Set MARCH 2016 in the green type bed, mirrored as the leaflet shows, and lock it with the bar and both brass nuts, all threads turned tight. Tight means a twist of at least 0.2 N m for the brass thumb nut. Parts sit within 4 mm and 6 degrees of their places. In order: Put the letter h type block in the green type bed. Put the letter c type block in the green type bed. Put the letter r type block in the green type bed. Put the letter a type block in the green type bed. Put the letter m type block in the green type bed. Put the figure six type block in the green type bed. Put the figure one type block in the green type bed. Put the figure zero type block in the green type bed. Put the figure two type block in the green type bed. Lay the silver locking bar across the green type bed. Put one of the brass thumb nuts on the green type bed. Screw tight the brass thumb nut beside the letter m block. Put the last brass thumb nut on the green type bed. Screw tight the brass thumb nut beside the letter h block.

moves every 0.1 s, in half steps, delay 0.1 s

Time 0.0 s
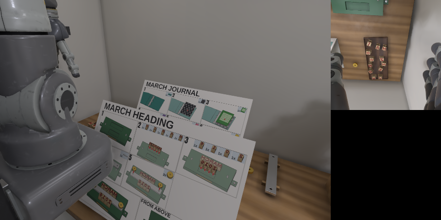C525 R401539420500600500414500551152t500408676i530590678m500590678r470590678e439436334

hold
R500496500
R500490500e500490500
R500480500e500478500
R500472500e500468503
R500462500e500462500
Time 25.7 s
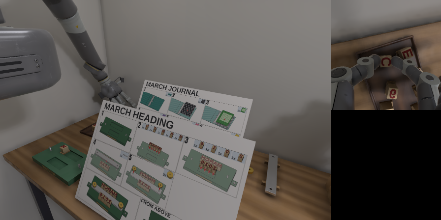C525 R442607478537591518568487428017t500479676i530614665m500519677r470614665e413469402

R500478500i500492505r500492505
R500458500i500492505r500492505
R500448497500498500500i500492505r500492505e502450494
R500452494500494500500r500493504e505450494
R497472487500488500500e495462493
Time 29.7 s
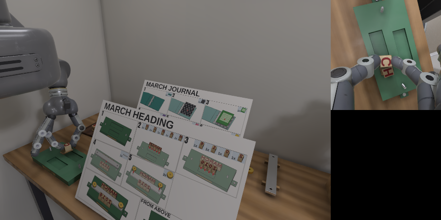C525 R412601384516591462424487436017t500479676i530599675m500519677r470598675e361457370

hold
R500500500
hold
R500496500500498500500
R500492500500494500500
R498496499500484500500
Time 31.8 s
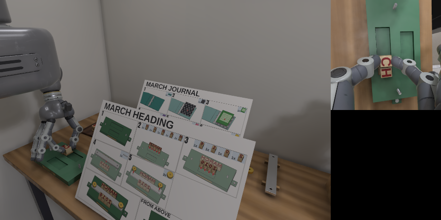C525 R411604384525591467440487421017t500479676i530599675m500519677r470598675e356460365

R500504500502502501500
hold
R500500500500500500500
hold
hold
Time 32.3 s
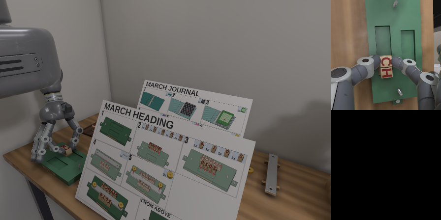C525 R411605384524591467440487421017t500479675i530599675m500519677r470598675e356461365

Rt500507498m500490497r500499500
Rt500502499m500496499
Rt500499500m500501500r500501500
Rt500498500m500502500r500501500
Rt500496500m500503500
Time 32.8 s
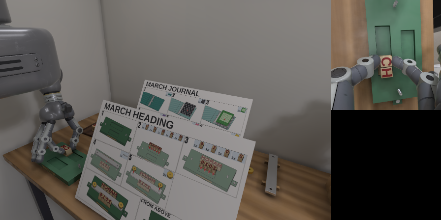C525 R411605384524591467440487421019t500478676i530599675m500520678r470598675e356461365

Rt500495500m500503499
hold
Rt500496500
Rm500501500
Rt500497500
Rt500497501
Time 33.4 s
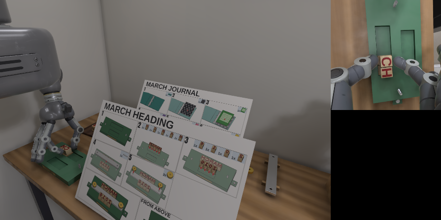C525 R411605384524591467440488421027t500473675i530599675m500524677r470598675e356461365

hold
R500498500t500498501
R500490500
R500480500i500503498r500503498
R501484498t500501500i500514491m500501501r500514492e514470509
Ri500519487r500520487e531468529
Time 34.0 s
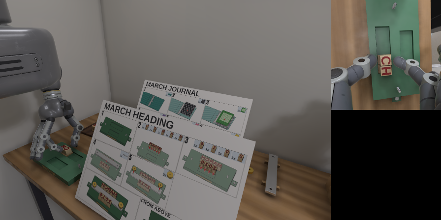C525 R411602384524591467440488421029t500472676i530601674m500524677r470600674e356459364

Ri500516489r500518487e537466534
Ri500513491r500510492e539472535
Ri500508494r500508494e538474532
Ri500505496r500505496e538476529
Ri500502498e539478528
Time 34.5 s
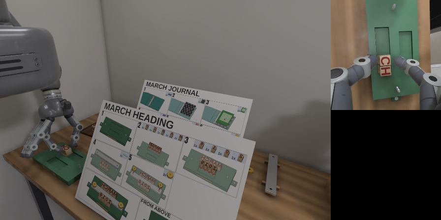C525 R411602384524591467440487421030t500472676i530623658m500525678r470622659e365451373

Rr500501499e539480528
Ri500502498e536484525
R500496500i500503497e536484522
R502488501500504500500t500503499i500503497m500495498r500499501e527480512
R502478504500508500500t500502500i500503497m500498500r500501499
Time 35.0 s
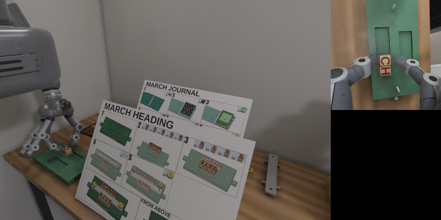C525 R411601384524591467440487421029t500472676i530621660m500525678r470624658e376445380

R503482505502514501500t500503499i500503497m500495499r500499501
R508494509500520503500t500506498i500500499m500491497r500495504
R510500516502528504500t500500501i500503497m500501501r500501499
R510500519503536503500i500503497
R513500522503544503500i500503497
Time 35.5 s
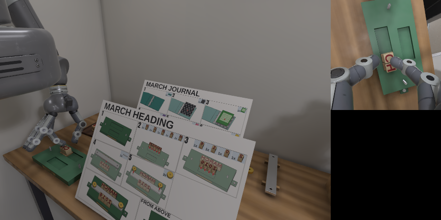C525 R412599387516592465426487434020t500476675i530618663m500520677r470622659e382442383

R518500523505550504500t500499500
R519500527507558504500m500501500e572490532
R520498530509566502500i500506495
R523498532509574502500
R523500535509582502500
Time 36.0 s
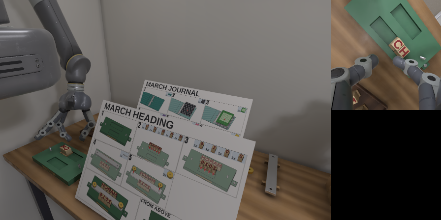C525 R416599395495594468402489483025t500475676i530617664m500523678r470625657e398440391

R526500540511590499500i500505496
R528498542511596496500i500505496
R526498540511600496500i500505496e583480507
R525498545511604493500i500504496e577478502
R525498547508606491500i500502498e559482498
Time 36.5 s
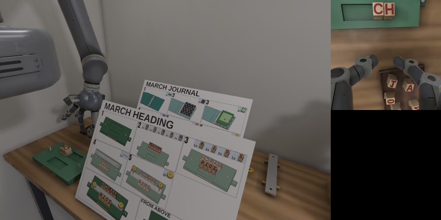C525 R424599408478597494433489574025t500474676i530623659m500523678r470625657e423435394

R522498545506604490500i500503497
R520498545503604487500
R521498546500604487500
R520500548499600489500
R520500548497598487500e557506504
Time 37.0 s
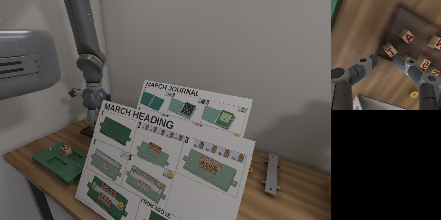C525 R429599420492599511517491598025t500474676i530622659m500523678r470625657e430433394

R522498552495600491500e553514505
R519498552492602491500e539522507
R519500552491602492500
R523500553488604495500
R525500555488604498500
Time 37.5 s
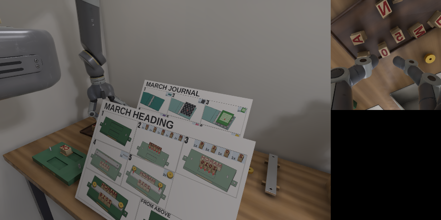C525 R436599434509600501591491540025t500474676i530622659m500523678r470625657e443438395

R526500553489604501500
R526500553490602502500e534548510
R526500550489598504500
R527500546492590506500
R525500542494584508500
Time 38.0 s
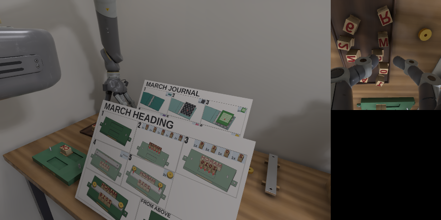C525 R443599448499599484584492446025t500474676i530622659m500523678r470625657e452451398

R522500536496578507500
R520502532498570509500
R518502528499560507500e532520496
R518500525499554507500e532514493
R515500520500548506500e524506494
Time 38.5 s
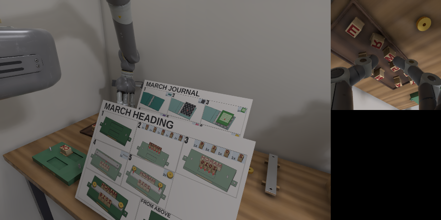C525 R448599457481597487531493405025t500474676i530622659m500523678r470625657e459459398

R511500517502540504500
R507500514502532504500
R508500509500524503500
R505502507500516503500
R503506505502510501500
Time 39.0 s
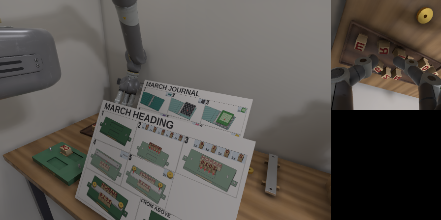C525 R450599461475597494499494400025t500474676i530622659m500523678r470625657e463460397

R502508501
R500508500
R500506500500500500500
hold
hold
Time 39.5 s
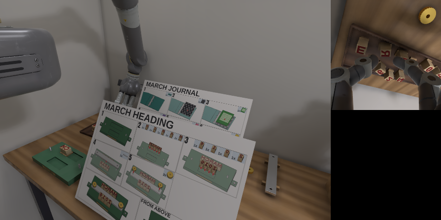C525 R450601462474596496495494400025t500474676i530622659m500523678r470625657e464462397

R498506499503500500500
R498514499
R500522497506502500500
R500526497508502499500
R500524497507502501500
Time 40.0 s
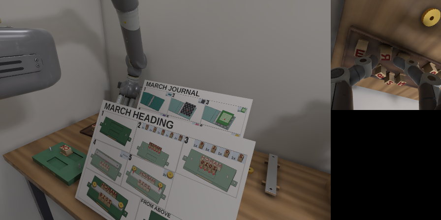C525 R450604461474597499495497400025t500474676i530622659m500523678r470625657e464463397

R501516498506502500500t500504500i500502498m500495500
R501508498t500505500
Rm500495500
Rt500501500m500498499
Rt500503498i500502498m500493497r500498502
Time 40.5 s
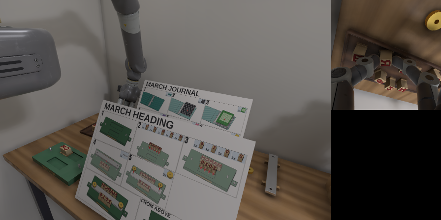C525 R450607461475597502494501400019t500477676i530621660m500520679r470625657e466464397

Rt500507497i500498501m500488495r500493506
Rt500509497i500494504m500485495
R500500500i500493505m500486495r500492506
Ri500496503r500492506
Ri500499501r500492506
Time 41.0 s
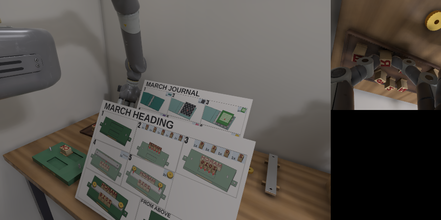C525 R450608461475597502494501400017t500478675i530609669m500518678r470616664e466464397

R500496500i500501500r500492505
R500482500r500492505
R500466500r500492505
R500452497500498500500i500497502r500492505
R496450492499494502500i500496503r500493504e509460489
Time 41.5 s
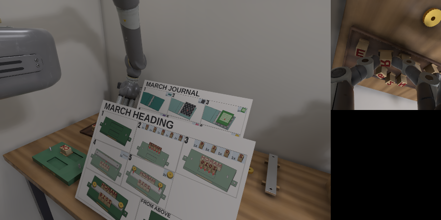C525 R450602461475597503494501400017t500478675i530608670m500518678r470604672e466461396

R491464479499482502500
R484486463500468500500i500500499
R471496444500452500500
R464498428500436500500
R458500410500420500500i500495503r500498500
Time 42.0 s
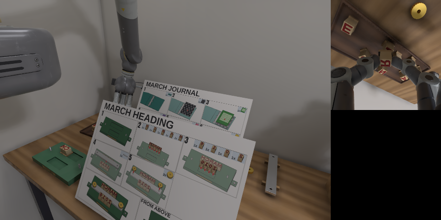C525 R445596451475597495524501403017t500478675i530605671m500518678r470598675e467451394

R450500398497410500500i500492504e484474497
R445500391497408500500r500498501e476474501
R445500391498406499500e461470503
R444498390498404499500i500496502r500498501
R444500390497406500500
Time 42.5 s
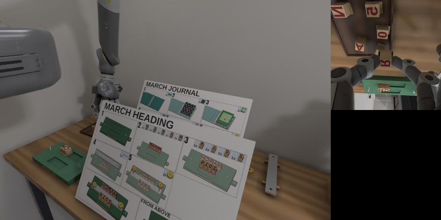C525 R432596422488597478590501457017t500478675i530598675m500518678r470596676e461443394

R448500397497412500500
R453500400498418499500
R462498408498418499500e413476500
R476498414498416499500e412478496
R489500423500420500500e407482492
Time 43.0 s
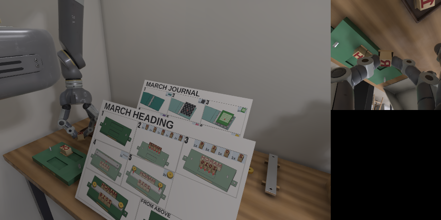C525 R419596394509597476592501539017t500478675i530595677m500518678r470594677e440435395

R500500432500424500500e401482487
R503504440498432499500e396490483
R504514459500452497500e408506488
R502524478501474498500e431520495
R504526493500490500500e457524501
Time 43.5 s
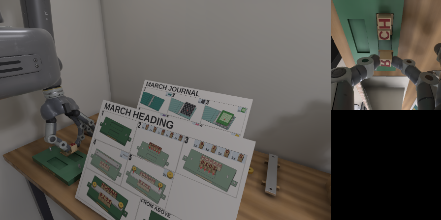C525 R419598379521597485554501584017t500478675i530595677m500518678r470594677e413432392

R503520497
R500510500
hold
hold
R495500503
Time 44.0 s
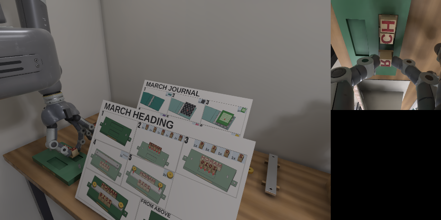C525 R420602379521597486552501586017t500478675i530595677m500518678r470594677e407436392

R489502507
R485504508
R481506510
R484504510500502500500
R488504508
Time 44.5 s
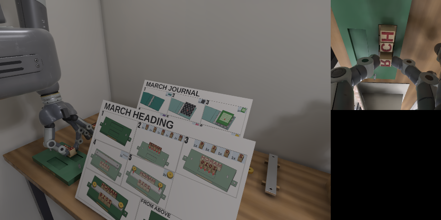C525 R416603381521597486552501585017t500478675i530595677m500518678r470594677e408437393

R496506505
R499510502
R497510500
R496508502
hold
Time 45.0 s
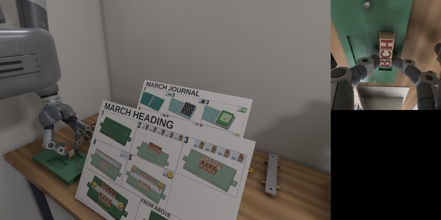C525 R414605382521597485552501585017t500478675i530595677m500518678r470594677e408439394

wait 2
Rt500507498m500490497
Rt500502499m500497499
Rt500499500m500501500
Rt500498500m500502500
Rt500497500m500503500
Rt500496500m500504500
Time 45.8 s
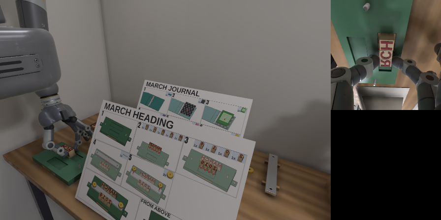C525 R414605382521597486552501585020t500477676i530595677m500520678r470594677e408440394

hold
Ri500515492m500503500r500515492
Ri500522487r500520489
Rt500499500i500522486r500523486
Ri500515489m500501500r500516489
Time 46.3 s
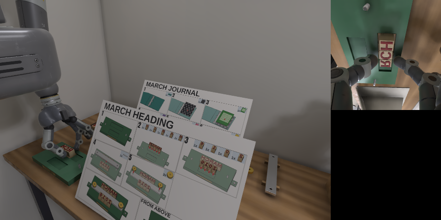C525 R414605382521597486552501585028t500473676i530607670m500525678r470607670e408440394

Ri500509493r500510492
Ri500505495
Ri500503497r500503497
R500498500
R500488500i500505496r500503497
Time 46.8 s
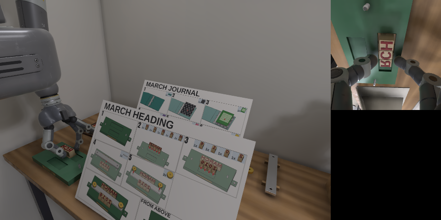C525 R414605382521597486552501585030t500472676i530621660m500526678r470622659e408440394

R502478501i500504496m500499500r500503497
R504472514502500501500t500503499i500502498m500495498r500502498
R503472534506502502500t500502500i500501499m500498500r500503497
R506482570510508506500t500503500i500500501m500495499r500503497
R511492606516510509500t500506499i500493505m500491498r500500499
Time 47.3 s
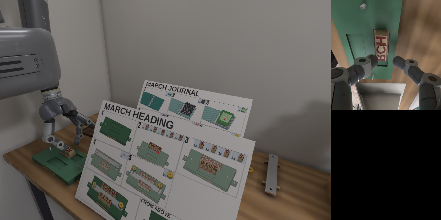C525 R415600386520597488553500585025t500474675i530624658m500523677r470620661e412434392

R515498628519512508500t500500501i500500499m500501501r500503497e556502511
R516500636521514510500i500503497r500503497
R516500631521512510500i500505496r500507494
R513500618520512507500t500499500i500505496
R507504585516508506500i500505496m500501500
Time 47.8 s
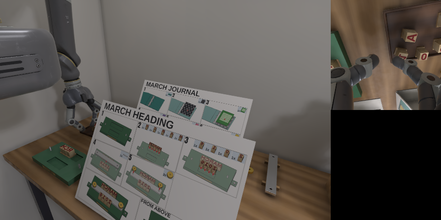C525 R418599419512599502563491577024t500475676i530620661m500522678r470618663e426435395

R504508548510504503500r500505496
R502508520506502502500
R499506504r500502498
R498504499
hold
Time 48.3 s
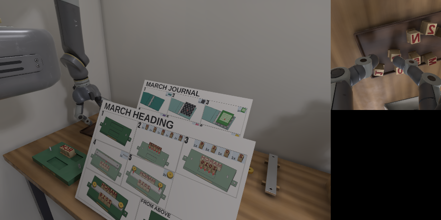C525 R420600432509599510567487573025t500475676i530625657m500523678r470625657e428438396

hold
hold
R516466487
R529432475
R534418469e535424461
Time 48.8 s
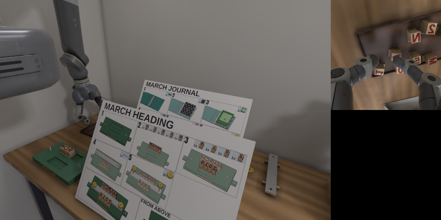C525 R421598431509599510566486573025t500475676i530625657m500523678r470625657e428436395

R531426469e538432461
R520456483e529460475
Re516490493
hold
hold
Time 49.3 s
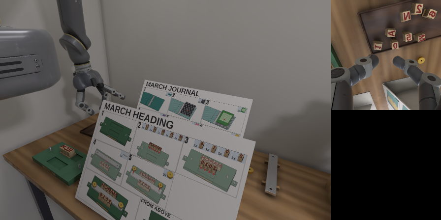C525 R427583425509599511567486573025t500475676i530625657m500523678r470625657e434422387

R498522514
R497548531
R495568546500502500500
R494572550
R496552533
